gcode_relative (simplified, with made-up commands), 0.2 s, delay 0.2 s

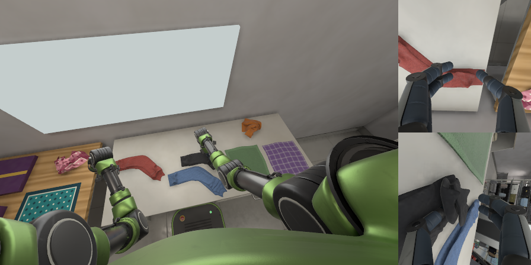R 417 -187 842, -74 -42 -53, -46 -27 85, 48, tips 0 -31 145, 12 33 147, -12 33 147. L 439 455 932, 0 0 -100, 3 100 0, 42, tips 0 30 145, 12 -29 147, -12 -29 147. Base. Head -11 57. Camera 102 -12 1750, 53 -10 -84, -19 -98 0

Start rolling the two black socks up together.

T1 G91 G1 X3.8 Y2.2 Z9.4 A4.0 B-6.5 C-0.2 S66.9
T1 M100 (thumb) 0.0 -2.0 -0.9
T2 G91 G1 X0.3 Y0.2 Z-0.2 A0.0 B0.0 C0.0 S42.3
